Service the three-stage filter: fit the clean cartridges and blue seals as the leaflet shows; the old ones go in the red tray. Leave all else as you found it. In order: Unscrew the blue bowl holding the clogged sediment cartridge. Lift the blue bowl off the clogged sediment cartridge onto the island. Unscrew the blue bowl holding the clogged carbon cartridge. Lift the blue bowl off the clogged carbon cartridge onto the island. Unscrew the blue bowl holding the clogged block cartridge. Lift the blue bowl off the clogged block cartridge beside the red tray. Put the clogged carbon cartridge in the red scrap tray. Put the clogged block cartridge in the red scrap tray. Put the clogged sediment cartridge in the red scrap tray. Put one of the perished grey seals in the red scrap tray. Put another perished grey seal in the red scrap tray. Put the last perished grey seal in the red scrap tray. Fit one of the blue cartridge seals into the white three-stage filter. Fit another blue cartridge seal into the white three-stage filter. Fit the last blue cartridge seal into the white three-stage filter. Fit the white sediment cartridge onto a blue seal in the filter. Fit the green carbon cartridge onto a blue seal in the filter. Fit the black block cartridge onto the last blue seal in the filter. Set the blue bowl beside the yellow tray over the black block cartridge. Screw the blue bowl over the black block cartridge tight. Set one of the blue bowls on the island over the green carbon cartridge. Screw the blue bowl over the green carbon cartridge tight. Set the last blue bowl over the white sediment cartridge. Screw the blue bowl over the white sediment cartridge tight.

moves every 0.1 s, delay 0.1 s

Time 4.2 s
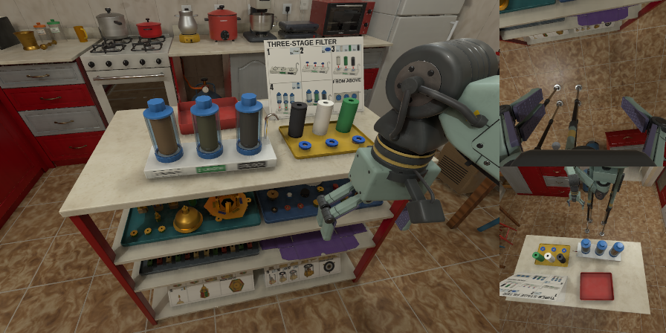C540 R548581308500600500600500506120e582546229 E498539

hold
R500497500
R500490500e500491500
R500482500e500482500
R500478500e500478500
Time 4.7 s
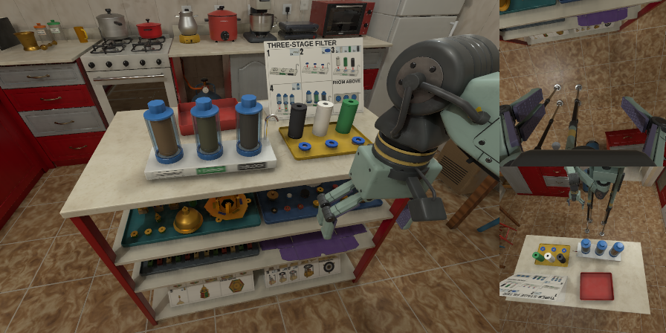C540 R548580308500600500600500506120e582547229 E498539

R500481500e500480500
R500488500e501486499
hold
hold
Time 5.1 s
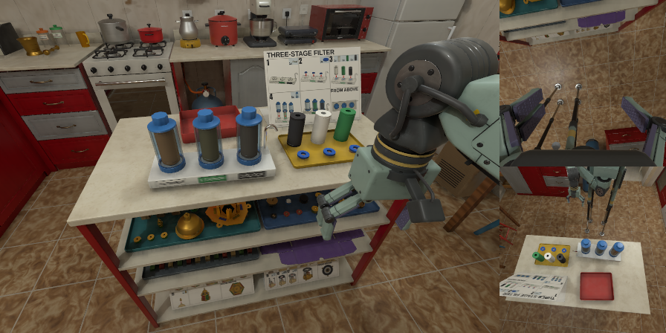C540 R548581308500600500600500506120e582546229 E498539

hold
hold
hold
R494493505500500500460
R487485511500500500460e502496521
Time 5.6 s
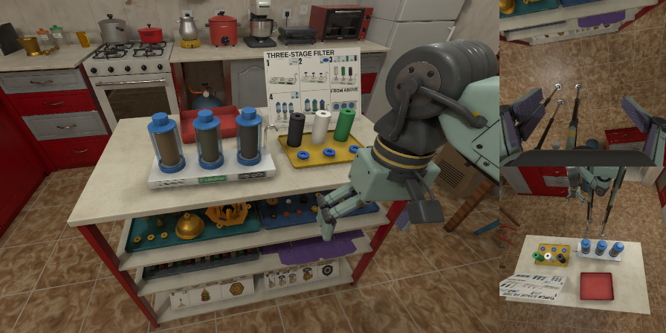C540 R548581308500600500600500506120e583546229 E498539

R479477517500500500460e503496536
R472472521500500500460e500492545
R466470522500500500460e498493553
R461470523500500500460e495496560
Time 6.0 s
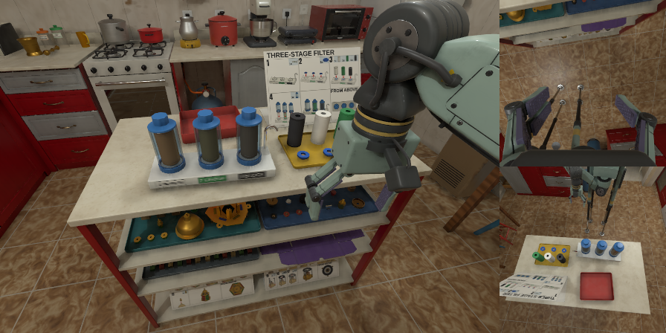C540 R541573313500600500600500505105e583543242 E498539

R459474521500500500464e491497559
R456476520e484491555
R453480517e480486547
R451482515e476481540
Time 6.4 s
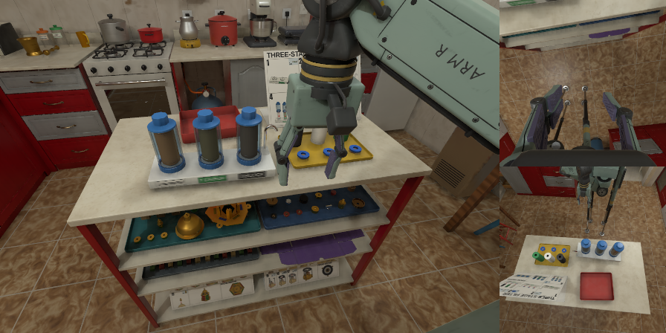C540 R522560324500600500600500506064e578540267 E498539

R452486512e474479531
R456490510e475480524
R467494506e481486516
R477496504e487490510
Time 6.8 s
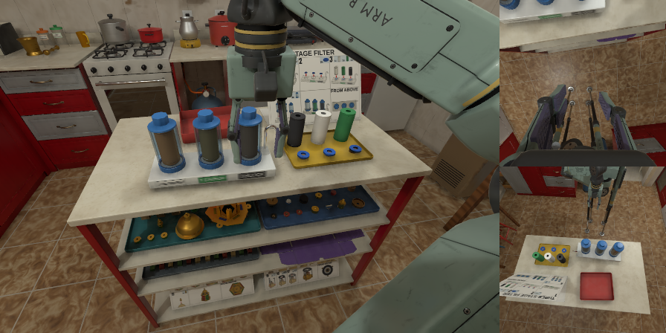C540 R502553329501600500600499506056e567532281 E498539

R489499502
hold
R500500500
hold
